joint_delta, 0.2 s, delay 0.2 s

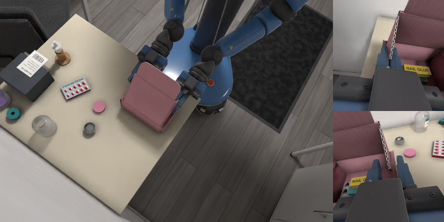R joints -25 -10 97 -70 -34 74, 559 -118 89, 97 -12 -23, -12 -99 1, 33. L joints -28 -5 93 -60 -22 62, 579 36 89, 96 -14 -22, -15 -99 -1, 6. Torso joints 690. Base. Camera 880 59 898, -33 -5 -94, -46 88 12

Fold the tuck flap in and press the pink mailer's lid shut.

R486482528516485474501 L500500500503498497497 B500500500
